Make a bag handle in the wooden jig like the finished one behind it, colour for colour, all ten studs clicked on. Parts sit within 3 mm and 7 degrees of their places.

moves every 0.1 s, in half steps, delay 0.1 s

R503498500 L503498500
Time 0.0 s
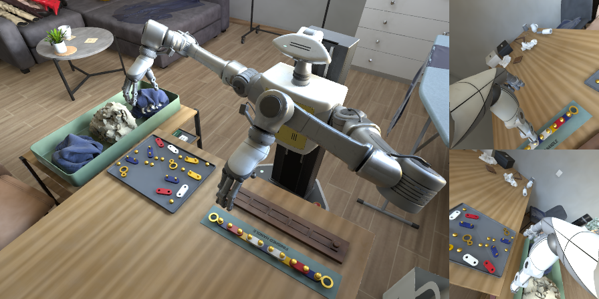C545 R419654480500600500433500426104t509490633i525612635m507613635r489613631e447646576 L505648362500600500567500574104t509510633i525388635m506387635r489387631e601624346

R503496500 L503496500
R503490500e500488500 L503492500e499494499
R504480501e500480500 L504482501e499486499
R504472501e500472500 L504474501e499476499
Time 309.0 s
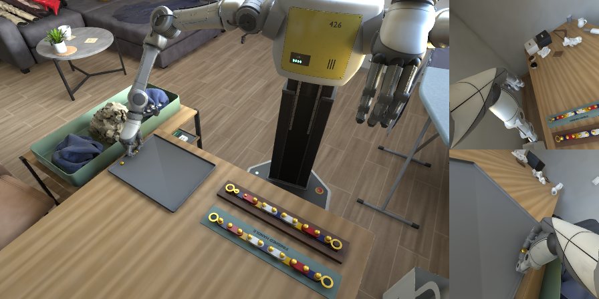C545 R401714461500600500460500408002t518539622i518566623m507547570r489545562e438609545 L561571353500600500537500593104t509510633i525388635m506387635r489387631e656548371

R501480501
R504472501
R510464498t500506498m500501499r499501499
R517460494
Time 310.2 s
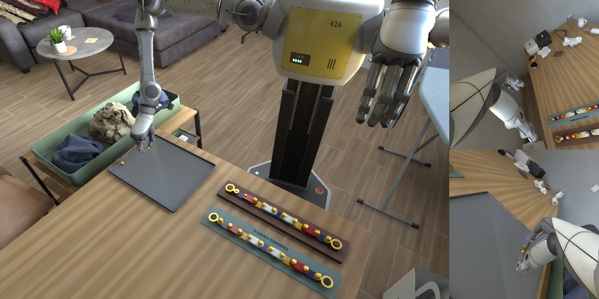C545 R421699449499600499460499408002t518539622i518567623m507549567r488546560e430582529 L561571353500600500537500593104t509510633i525388635m506387635r489387631e656548371

R601498452
R601498449
R600498447e491544445
R600498447
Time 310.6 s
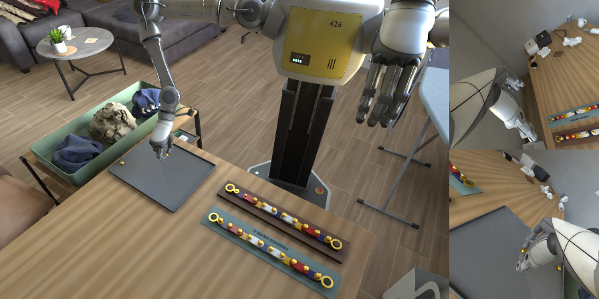C545 R442699439500600500460500408002t518539622i518567623m507549567r488546560e428588522 L561571353500600500537500593104t509510633i525388635m506387635r489387631e656548371

R600498447
R600498450
R598498449e504562425
R600498447e509564416
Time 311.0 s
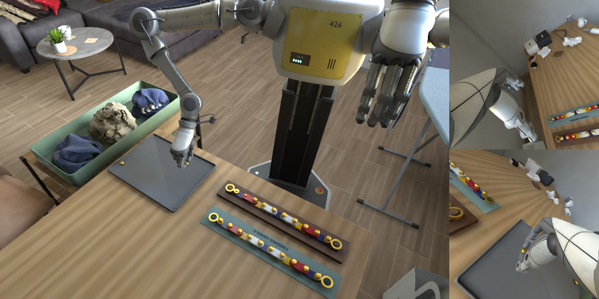C545 R462699428500600500460500408002t518539622i518567623m507549567r488546560e427600509 L561571353500600500537500593104t509510633i525388635m506387635r489387631e656548371

R600498447e516566412
R600498447e523566410
R598498449e531564407
R598498449e540564406
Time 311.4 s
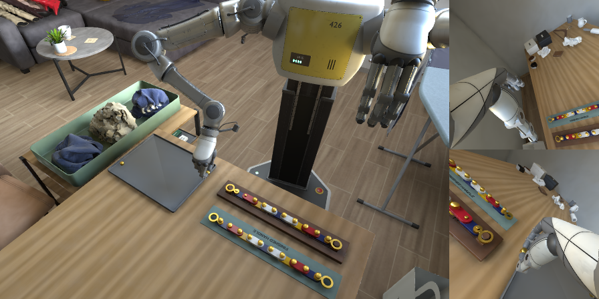C545 R483699416500600500460500408002t518539622i518567623m507549567r488546560e430613491 L561571353500600500537500593104t509510633i525388635m506387635r489387631e656548371

R594498451e544558410
R587500455e547550416
R576502461e545542427
R564504469e541534440
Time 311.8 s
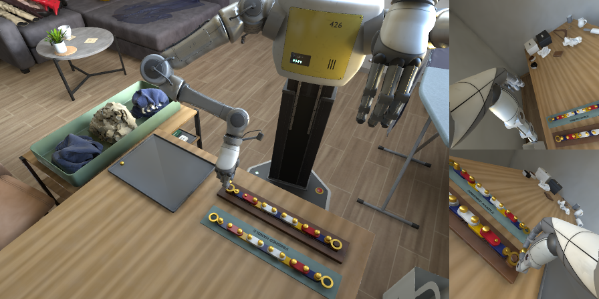C545 R503699405500600500460500408002t518539622i518567623m507549567r488546560e439626472 L561571353500600500537500593104t509510633i525388635m506387635r489387631e656548371

R550506475t500506498i501494498
R535508483t500506498
R519508491499500499500t500506498
R508504497t500506499
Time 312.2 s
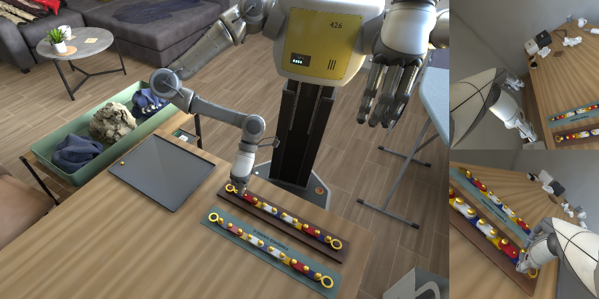C545 R514701399499600500460500408002t518539622i518566623m507549567r488546560e447632462 L561571353500600500537500593104t509510633i525388635m506387635r489387631e656548371

Rt500506499
Rt500506498
Rt500506498
Rt500506498
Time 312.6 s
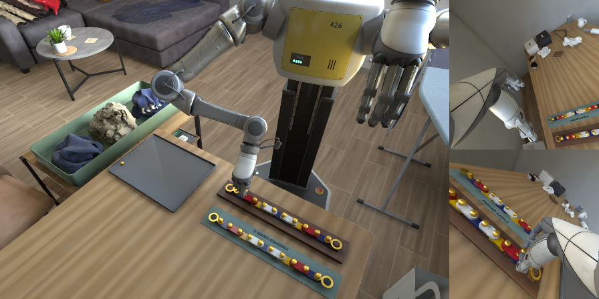C545 R515701399500600500460500408002t518539622i518567623m507549567r488546560e447633462 L561571353500600500537500593104t509510633i525388635m506387635r489387631e656548371

Rt500506498
R500500503t500506498
Rt500506498
R500498503t500506498
Rt500506498
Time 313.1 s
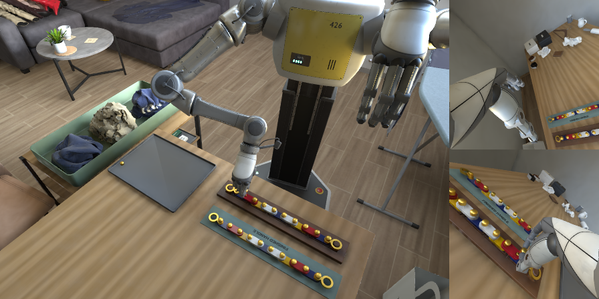C545 R515701399500600500460500408002t518539622i518567623m507549567r488546560e447633462 L561571353500600500537500593104t509510633i525388635m506387635r489387631e656548371

Rt500506498
R501500501t500506498
R503506500t500506498
R503512497t500506498
R501516499t500506498
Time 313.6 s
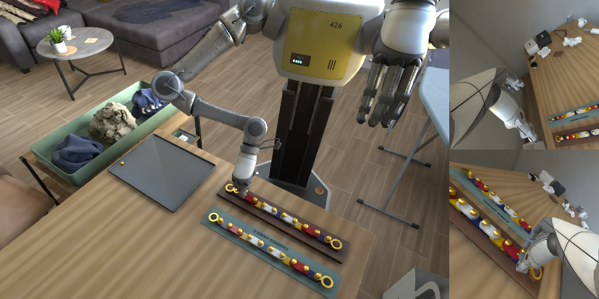C545 R515702399500600500460500408002t518539622i518567623m507549567r488546560e448634462 L561571353500600500537500593104t509510633i525388635m506387635r489387631e656548371

R501516501t500506498
R501512501t500506498
R501508501t500506498
R500508503t500506498
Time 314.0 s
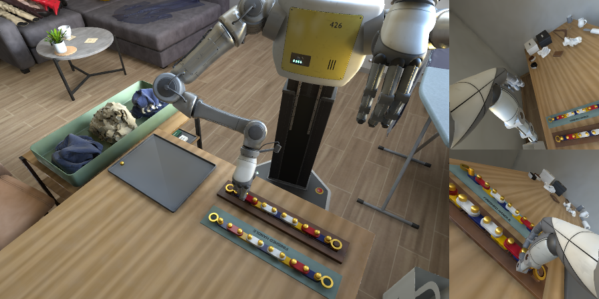C545 R515706398500600500460500408002t518539622i518567623m507549567r488546560e449635463 L561571353500600500537500593104t509510633i525388635m506387635r489387631e656548371

R500508503t500506498e503498494
Rt500506498
Rt499506498
Rt499506498
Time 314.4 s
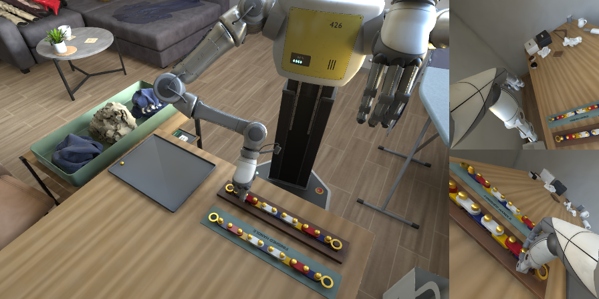C545 R515707399500600500460500408002t518539622i518567623m507549567r488546560e449636462 L561571353500600500537500593104t509510633i525388635m506387635r489387631e656548371

Rt499506498
Rt500504498i501495498
Rt500501499i500498499
Rt500499500i500501500
hold
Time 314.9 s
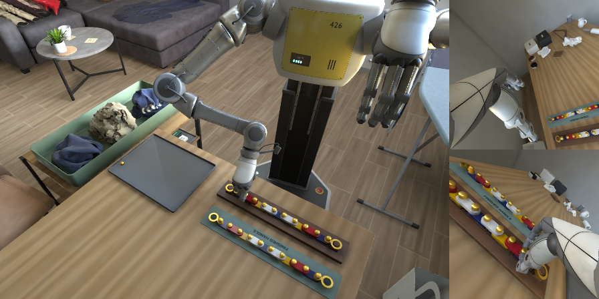C545 R515707399500600500460500408003t518538622i518567623m507549567r488546560e449636462 L561571353500600500537500593104t509510633i525388635m506387635r489387631e656548371

Rt500499500i500501500
Ri500501500
R500498500t499497500i499503500
Rt499492500i499507500m500499504r500499503
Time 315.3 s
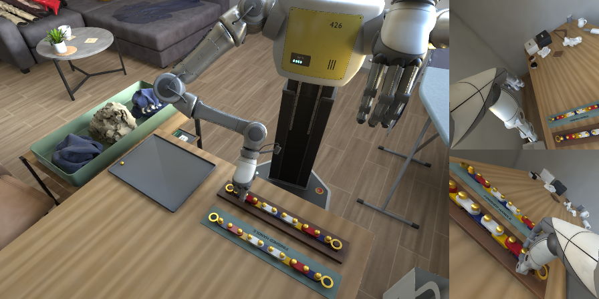C545 R515707399500600500460500408005t517537622i518568623m507549567r488546560e449636462 L561571353500600500537500593104t509510633i525388635m506387635r489387631e656548371

Ri499505500m500499506r500499506
Ri500502500m500500507
Ri500499500m500500507r501499506
Rm499500506r501499505
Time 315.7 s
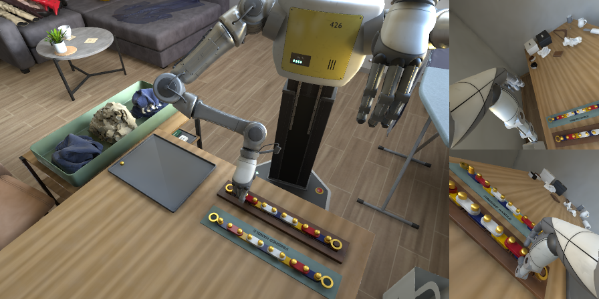C545 R515707398500600500460500408015t516530622i517574623m507548574r488545566e449635462 L561571353500600500537500593104t509510633i525388635m506387635r489387631e656548371

R500494503m499499505r501498505
R500486503r500499503
R500476503
R493466505
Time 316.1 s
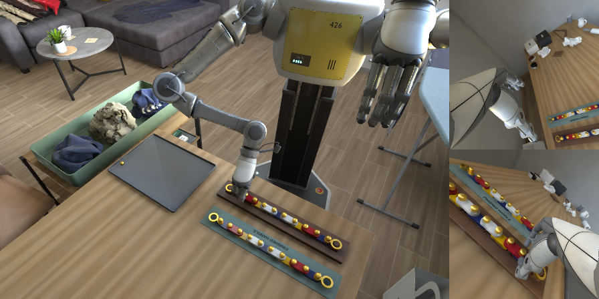C545 R515705398500600499460499408014t516529622i518573623m506547580r489543571e448635462 L561571353500600500537500593104t509510633i525388635m506387635r489387631e656548371

R481458509
R457462517e464458524
R433470526e454448544
R415480531e449444565
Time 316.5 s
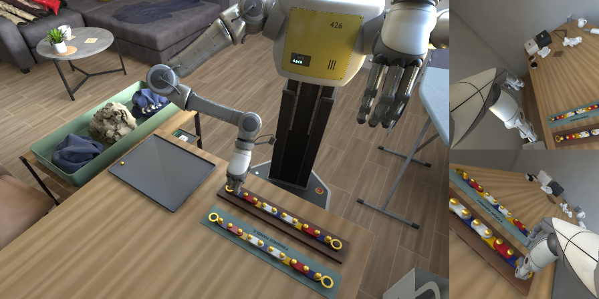C545 R508698401500600499460499408014t516529622i518573623m506547580r489543571e444629465 L561571352500600500537500593104t509510633i525388635m506387635r489387631e656548371

R405488535e450442576
R400494538e454440583
R397496539e460438585
R397498539e468436582
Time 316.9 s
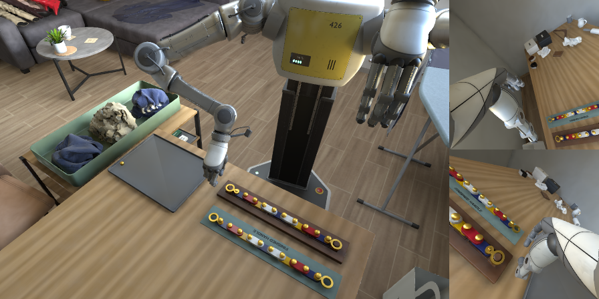C545 R488695408500600499460499408014t516529622i518573623m506547580r489543571e433617481 L561571353500600500537500593104t509510633i525388635m506387635r489387631e656548371

R396500540e476436576
R394498539
R397498539
R397498539
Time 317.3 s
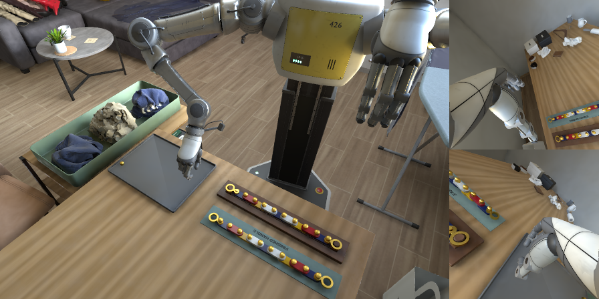C545 R465695416500600500460500408014t516529622i518573623m506547580r489543571e427603499 L561571353500600500537500593104t509510633i525388635m506387635r489387631e656548371

R397498539
R397498539
R397498539e502458540
R397498539e503464532
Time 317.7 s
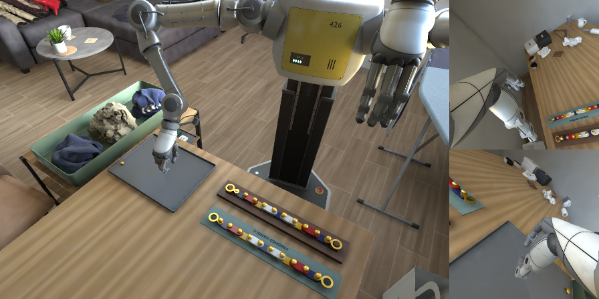C545 R443695424500600500460500408014t516529622i518573623m506547580r489543571e427593512 L561571353500600500537500593104t509510633i525388635m506387635r489387631e656548371

R397498539e503472532
R397498539e504480528
R397498539
R398498537
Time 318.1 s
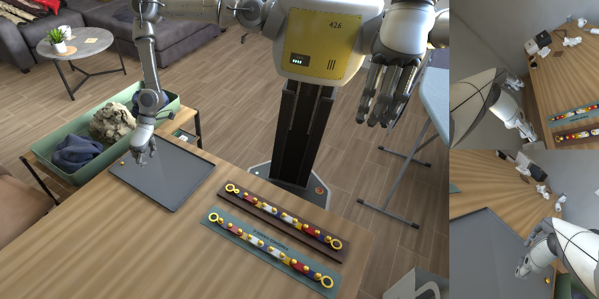C545 R420696432500600500460500408014t516529622i518573623m506547580r489543571e428586520 L561571353500600500537500593104t509510633i525388635m506387635r489387631e656548371

R400502538
R405506535
R416512532
R433520526
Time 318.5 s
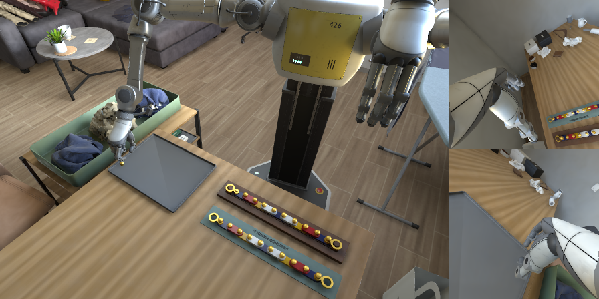C545 R399697440501600500460500408014t516529622i518573623m506547580r489543571e429588524 L561571353500600500537500593104t509510633i525388635m506387635r489387631e656548371

R451526521
R472528513
R486526506
R496514502
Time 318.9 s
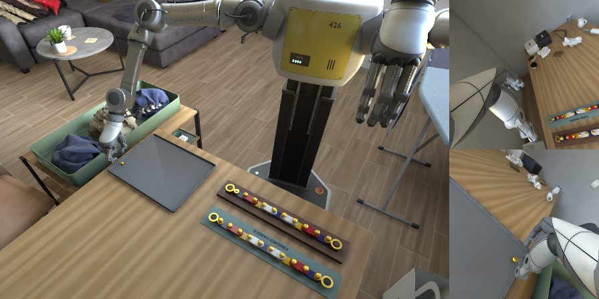C545 R389703443501600500460500408014t516529622i518573623m506547580r489543571e429596526 L561571353500600500537500593104t509510633i525388635m506387635r489387631e656548371

R501504501
hold
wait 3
R504496501
hold
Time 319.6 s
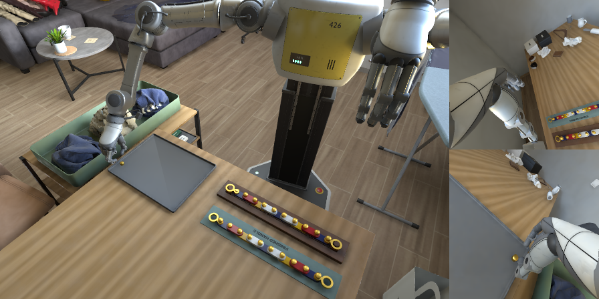C545 R389704443500600500460500408014t516529622i518573623m506547580r489543571e429598526 L561571353500600500537500593104t509510633i525388635m506387635r489387631e656548371

hold
hold
R504514504
R505530507
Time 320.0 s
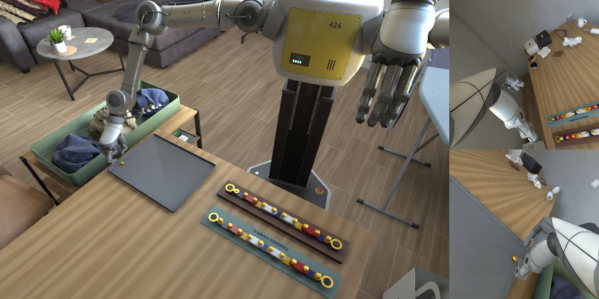C545 R389704443500600499460500408014t516529622i518573623m506547580r489543571e429598526 L561571353500600500537500593104t509510633i525388635m506387635r489387631e656548371

R503536506
R503530503
R504524501
R501516501
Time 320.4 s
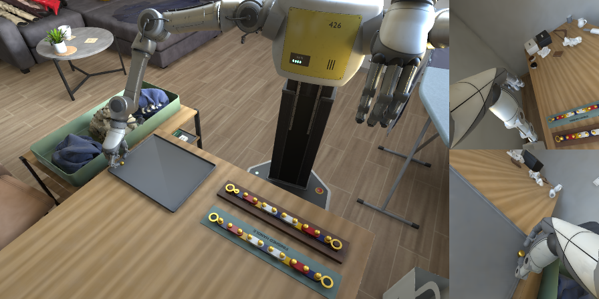C545 R390712444500600500460500408014t516529622i518573623m506547580r489543571e430605526 L561571353500600500537500593104t509510633i525388635m506387635r489387631e656548371

R501510501
R501506501
hold
hold
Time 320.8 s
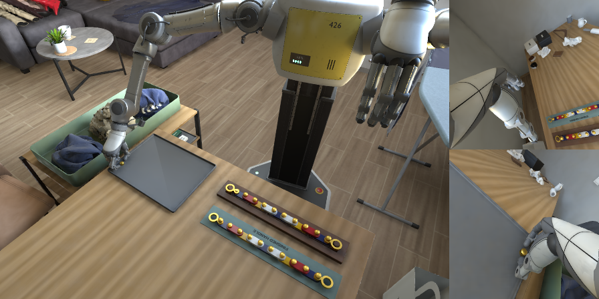C545 R389714444500600499460499408014t516529622i518573623m506547580r489543571e431608526 L561571353500600500537500593104t509510633i525388635m506387635r489387631e656548371

Rt500501500i500499501
Rt501505500i501496500
hold
Rt501505500i501495500
Rt501505500i500496500
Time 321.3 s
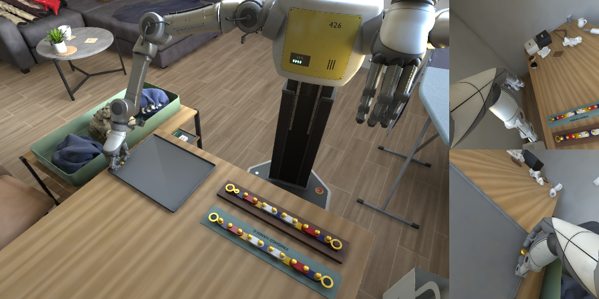C545 R389714444500600499460499408009t517533622i518571623m506547580r489543571e431608526 L561571353500600500537500593104t509510633i525388635m506387635r489387631e656548371

Rt501505500i500496500
Rt501504500i500495500
Rt501504500
Rt500501500i500498500
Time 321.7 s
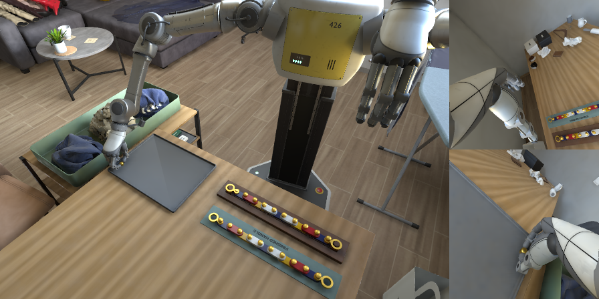C545 R389714444500600499460499408003t518538622i518568624m506547580r489543571e431608526 L561571353500600500537500593104t509510633i525388635m506387635r489387631e656548371

Rt500502499i500497499
Rt500505498i501494497m500500497r500500497
Rt500506498i501493497
Rt500506498m501500496r500500497
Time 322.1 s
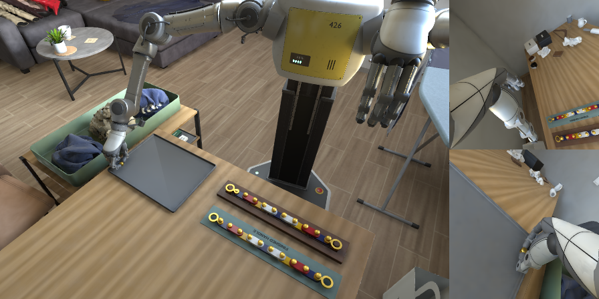C545 R389714444500600499460499408002t518539622i518568623m506547578r489543570e431608526 L561571353500600500537500593104t509510633i525388635m506387635r489387631e656548371

Rt500506498m501500497r500500497
Rt500506498m500500497r500500497
Rt500505498m500500497r500500497
Rt500505498m500500497r500501497
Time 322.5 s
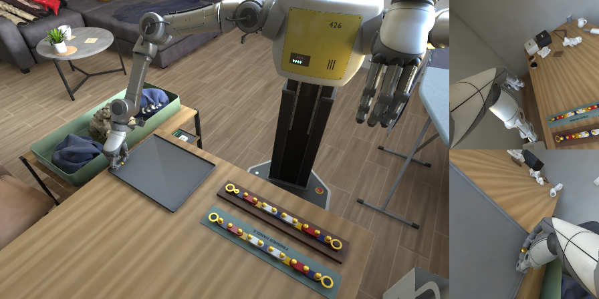C545 R389714444500600499460499408001t518540622i518567623m507547574r489544566e431608526 L561571353500600500537500593104t509510633i525388635m506387635r489387631e656548371

hold
Rt500505498m500500497r500501497
hold
hold
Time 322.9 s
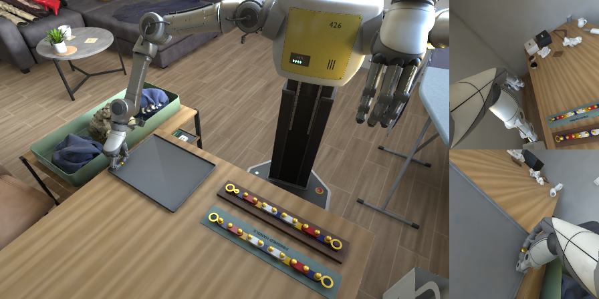C545 R389714444500600499460499408001t518540621i518567623m507547571r489545563e431608526 L561571353500600500537500593104t509510633i525388635m506387635r489387631e656548371

R503492503t500505499m500501498r500501498
R503486503
R503478500
R503472500
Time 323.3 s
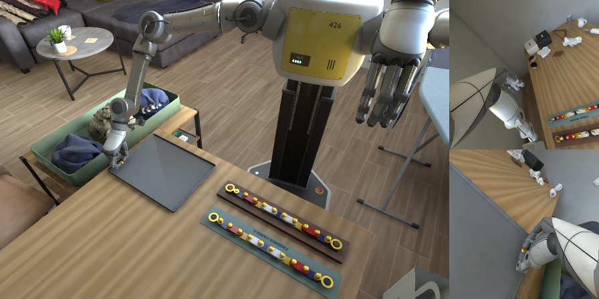C545 R390713444500600500460500408002t518540622i518567623m507548568r489546560e431607526 L561571353500600500537500593104t509510633i525388635m506387635r489387631e656548371

R510464498
R520456496
R536454490
R553458484
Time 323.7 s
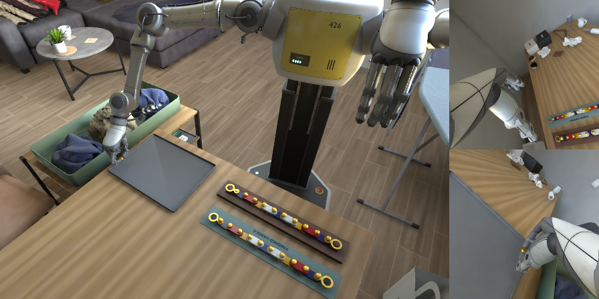C545 R392705443500600499460499408002t518540622i518567623m507548568r489546560e430600527 L561571353500600500537500593104t509510633i525388635m506387635r489387631e656548371

R571466478t500506498m500501499r500501500
R587474474
R599484469e492474471
R607492466
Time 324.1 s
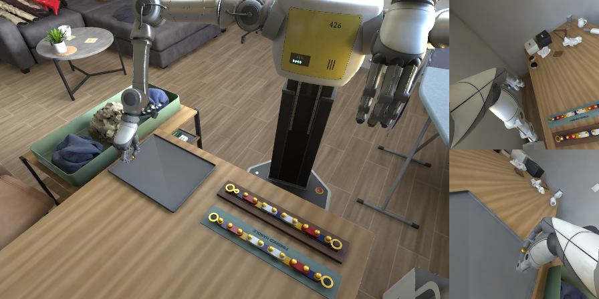C545 R408699438500600499460499408002t518540622i518567623m507549567r489547560e429591525 L561571353500600500537500593104t509510633i525388635m506387635r489387631e656548371

R609496464
R610498465
R610498465
R612498464
